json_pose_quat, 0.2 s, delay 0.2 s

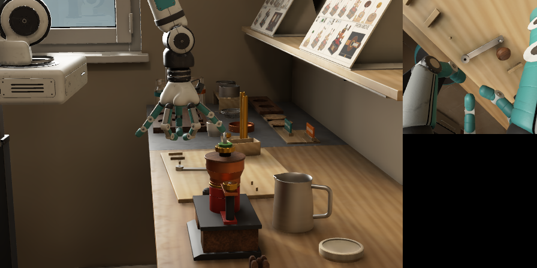R 417 83 100, 0 0 -100, 7 -100 0, 32, tips 0 -24 132, 112 -36 129, 14 19 133, -14 19 132, -105 -34 136. Base. Camera 472 -1559 488, 0 97 -22, 100 0 -1
{"arm": {"position": [0.417, 0.083, 0.100], "rotation": [0.002, 0.999, 0.036, 0.000], "gripper": 0.032, "thumb": [0.000, -0.024, 0.132], "index": [0.112, -0.036, 0.129], "middle": [0.014, 0.019, 0.133], "ring": [-0.014, 0.019, 0.132], "little": [-0.105, -0.034, 0.136]}, "base": [0.000, 0.000, 0.000]}

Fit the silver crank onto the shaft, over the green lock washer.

{"arm": {"position": [0.413, 0.102, 0.076], "rotation": [0.000, 0.999, 0.050, 0.003], "middle": [0.014, 0.018, 0.133], "little": [-0.109, -0.035, 0.132]}}
